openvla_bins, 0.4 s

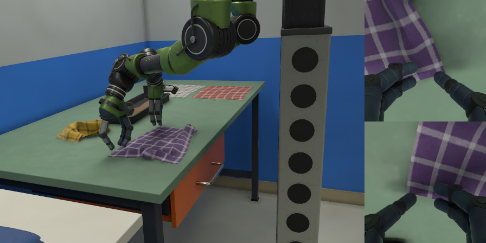R -91 -7 1336, 5 96 28, -14 29 -95, 22, tips 0 -20 146, 12 19 146, -12 19 147. L -205 68 1110, 5 96 28, -68 24 -69, 22, tips 0 21 146, 12 -19 146, -12 -19 147. Base. Camera 1204, -5 -96 -28

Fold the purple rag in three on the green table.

128 141 131 128 128 128 45 128 128 128 128 128 128 128 128 128 128 140 132 128 128 128 45 128 128 128 128 128 128 128 128 128 128 128 128
